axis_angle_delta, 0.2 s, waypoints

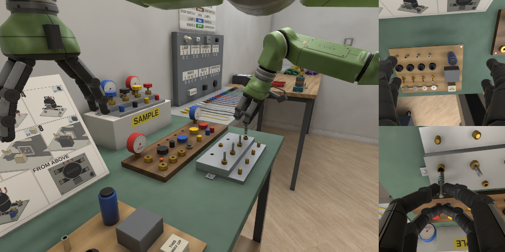R 422 -204 83, 35 0 -94, 0 100 0, 1, tips 18 -9 146, 18 8 146, -18 5 146, -18 -5 145. L 529 323 213, 0 0 -100, 0 -100 0, 126, tips 18 74 147, 18 -74 147, -18 -74 147, -18 74 147. Base. Camera 156 473 323, 55 -76 -35, -81 -59 0

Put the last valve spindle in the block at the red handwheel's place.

right position: -0.1 0.0 -0.6; gripper: 0.0; thumb: 0.0 1.1 -0.5; index: 0.0 -1.7 -0.8; middle: 0.0 -1.4 -0.7; ring: 0.0 1.4 -0.7
left position: -0.1 0.0 0.0; rotation: 0.17 -0.98 0.08 0.1
